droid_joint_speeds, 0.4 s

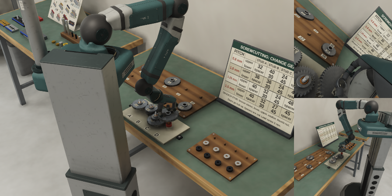R joints 39 84 132 -74 -1, 286 -164 76, 0 -1 -100, 79 -62 1, 12, tips 18 27 107, 18 65 109, 7 44 63. Torso joints 980. Base. Camera -1077 -696 1173, 75 35 -56, 36 -93 -9

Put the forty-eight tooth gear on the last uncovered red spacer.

[0.01, 0.15, -0.15, 0.00, 0.01, 1.00, 0.000, 0.000, 0.000, 0.000, 0.000, 0.000, 0.000, 0.000, 0.000, 0.000, 0.000, 0.000, 0.000]
